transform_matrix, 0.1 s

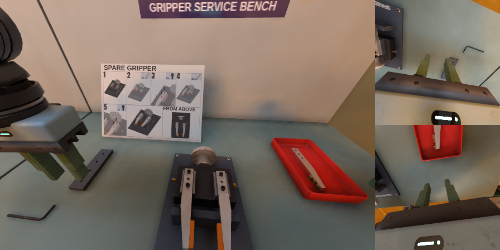R 355 -358 154, -1 -1 -100, 1 -100 1, 36. L 370 213 166, 0 0 -100, 1 100 0, 36. Base. Head 0 35. Camera 226 0 369, 82 0 -57, 0 -100 0
right matrix: 1.000 0.007 -0.007 0.355 0.007 -1.000 -0.008 -0.358 -0.007 0.008 -1.000 0.154; gripper: 0.036
left matrix: -1.000 0.011 0.005 0.370 0.011 1.000 -0.003 0.213 -0.005 -0.003 -1.000 0.166; gripper: 0.036
base: 0.000 0.000 0.000
head: 0.002 0.612

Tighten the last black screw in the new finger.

done
